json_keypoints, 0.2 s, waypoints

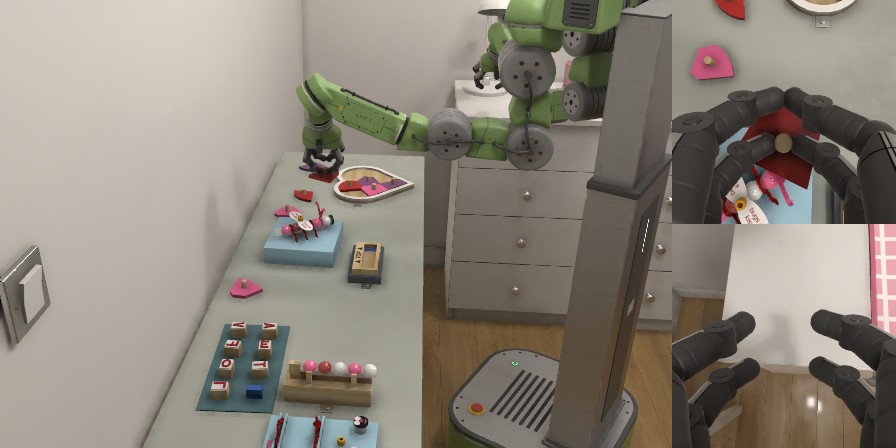R 507 -558 214, 37 -53 -77, -82 -57 0, 35, tips 18 -26 146, 18 26 146, -18 26 147, -18 -26 147. L 540 293 198, 25 -44 -86, -88 -48 -1, 0, tips 18 6 146, 18 -7 146, -18 -12 147, -18 13 147. Base. Camera -505 1657 899, 53 -72 -45, -80 -59 -1
{"right": {"points": [463.0, -494.8, 305.8, 529.9, -542.3, 214.0, 484.4, -573.9, 213.9], "thumb": [18.4, -25.9, 146.5], "index": [18.4, 25.6, 146.4], "middle": [-18.4, 25.6, 147.0], "ring": [-18.4, -26.1, 147.0]}, "left": {"points": [510.4, 346.5, 300.9, 531.6, 288.4, 197.6, 549.1, 298.0, 197.7], "thumb": [18.4, 6.1, 145.9], "index": [18.4, -7.0, 145.6], "middle": [-18.4, -12.4, 146.8], "ring": [-18.4, 12.6, 146.8]}, "base": [0.0, 0.0, 0.000]}

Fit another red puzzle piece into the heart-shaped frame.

{"right": {"points": [462.9, -494.5, 305.8, 529.8, -542.0, 214.0, 484.5, -573.6, 213.9], "thumb": [18.4, -26.0, 146.5], "index": [18.4, 25.5, 146.4], "middle": [-18.4, 25.7, 146.9]}, "left": {"points": [525.5, 246.6, 280.3, 562.6, 196.0, 177.5, 576.8, 210.0, 177.7], "thumb": [18.4, 4.1, 145.0], "index": [18.4, -3.7, 144.1], "middle": [-18.4, -6.3, 144.7], "ring": [-18.4, 6.6, 144.9]}, "base": [-0.1, 0.4, 0.000]}
